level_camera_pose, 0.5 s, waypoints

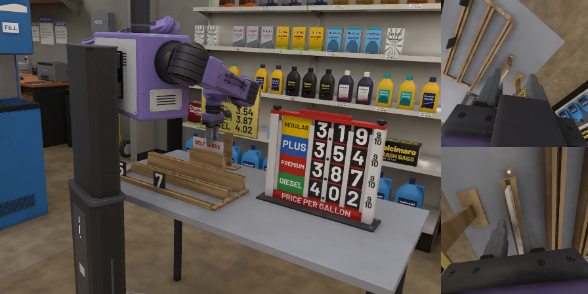R -19 411 1626, 0 100 0, -58 0 -82, 26. L -219 158 1716, 0 100 0, 19 0 98, 47. Base. Camera 558, 1 26 97, 100 -4 0
R495603656500600500442500418026 L445540679500600500519500598047 B500500500

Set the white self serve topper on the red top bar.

R495604656500600500443500418026 L445540679500600500520500598047
